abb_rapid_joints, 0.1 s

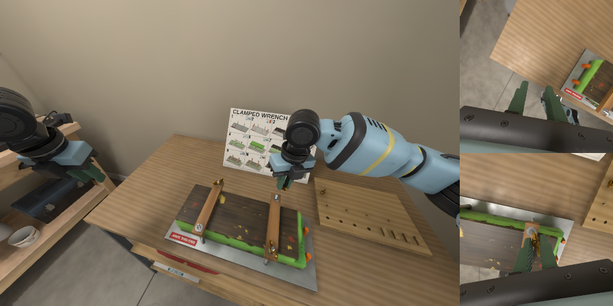R joints 99 38 -78 107 85 -99 58, 462 -169 190, 0 -1 -100, 16 -99 1, 15. L joints 98 74 -64 121 87 -97 46, 425 367 269, 21 0 -98, 1 -100 0, 30. Torso joints 472. Base. Head 0 40. Camera 154 0 582, 77 0 -64, 0 -100 0
T_ROB_R: MoveAbsJ [99.2,38.4,-78.2,106.6,85.0,-98.7,58.1], vmax, fine, tool0;
T_ROB_R: g_MoveTo 14.7;
T_ROB_L: MoveAbsJ [98.5,73.5,-64.3,120.7,87.2,-97.5,46.0], vmax, fine, tool0;
T_ROB_L: g_MoveTo 29.8;
Set_torso [472.3];
Set_base [0.0,0.0,0.0];
Set_head [0.1,40.0];

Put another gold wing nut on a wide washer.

T_ROB_R: MoveAbsJ [98.6,38.0,-78.5,106.9,84.4,-98.3,58.7], vmax, fine, tool0;
T_ROB_R: g_MoveTo 0.0;
Set_base [0.0,-0.1,0.0];
